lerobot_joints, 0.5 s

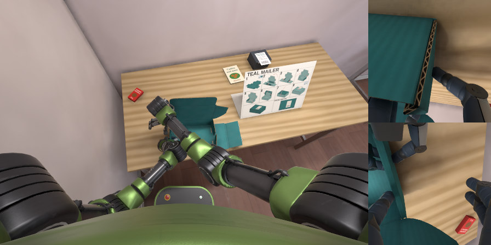R joints -40 22 66 -17 -98 -52, 485 124 885, 4 35 -94, -5 94 35, 109, tips 0 -64 146, 12 62 147, -12 63 147. L joints -40 -9 85 -46 -80 -28, 437 78 813, 55 -11 -83, 4 99 -10, 5, tips 0 10 142, 12 -12 145, -12 -11 145. Torso joints 762. Base. Head 0 64. Camera 94 1 1747, 44 0 -90, 0 -100 0
{"right_j1.pos": -40.3, "right_j2.pos": 21.5, "right_j3.pos": 66.4, "right_j4.pos": -17.2, "right_j5.pos": -97.7, "right_j6.pos": -51.6, "right_grip.pos": 87, "right_thumb_x.pos": 0.0, "right_thumb_y.pos": -63.6, "right_thumb_z.pos": 146.2, "right_index_x.pos": 11.5, "right_index_y.pos": 62.5, "right_index_z.pos": 146.7, "right_middle_x.pos": -11.5, "right_middle_y.pos": 62.6, "right_middle_z.pos": 146.7, "left_j1.pos": -39.6, "left_j2.pos": -9.5, "left_j3.pos": 84.9, "left_j4.pos": -46.5, "left_j5.pos": -80.3, "left_j6.pos": -28.2, "left_grip.pos": 4, "left_thumb_x.pos": 0.0, "left_thumb_y.pos": 10.3, "left_thumb_z.pos": 142.4, "left_index_x.pos": 11.5, "left_index_y.pos": -11.9, "left_index_z.pos": 145.3, "left_middle_x.pos": -11.5, "left_middle_y.pos": -11.2, "left_middle_z.pos": 145.3, "t1.pos": 762.4, "forward.pos": 0.0, "left.pos": 0.0, "turn_left.pos": 0.0, "pan.pos": -0.1, "tilt.pos": 64.0}

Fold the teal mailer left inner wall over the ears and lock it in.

{"right_j1.pos": -40.9, "right_j2.pos": 22.0, "right_j3.pos": 70.0, "right_j4.pos": -16.9, "right_j5.pos": -101.5, "right_j6.pos": -52.2, "right_grip.pos": 85, "right_thumb_x.pos": 0.0, "right_thumb_y.pos": -63.4, "right_thumb_z.pos": 145.4, "right_index_x.pos": 11.5, "right_index_y.pos": 62.8, "right_index_z.pos": 146.6, "right_middle_x.pos": -11.5, "right_middle_y.pos": 62.6, "right_middle_z.pos": 146.9, "left_j1.pos": -39.3, "left_j2.pos": -9.3, "left_j3.pos": 84.5, "left_j4.pos": -46.2, "left_j5.pos": -80.1, "left_j6.pos": -28.4, "left_grip.pos": 0, "left_thumb_x.pos": 0.0, "left_thumb_y.pos": 2.9, "left_thumb_z.pos": 139.2, "left_index_x.pos": 11.5, "left_index_y.pos": -6.3, "left_index_z.pos": 143.2, "left_middle_x.pos": -11.5, "left_middle_y.pos": -4.3, "left_middle_z.pos": 142.7, "t1.pos": 762.3, "forward.pos": 0.0, "left.pos": 0.0, "turn_left.pos": 0.0, "pan.pos": -0.1, "tilt.pos": 64.0}
